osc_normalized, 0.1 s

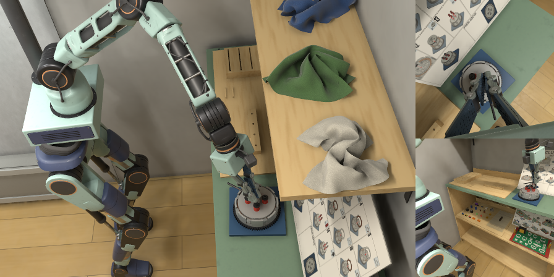R 548 -399 992, 29 -23 -93, -63 -78 0, 4. Base. Camera 477 -1106 2109, -2 63 -77, 99 -8 -9

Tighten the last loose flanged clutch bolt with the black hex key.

[0.000, 0.000, 0.000, 0.000, 0.000, 0.005, 1.00, 0.000, 0.000, 0.000]
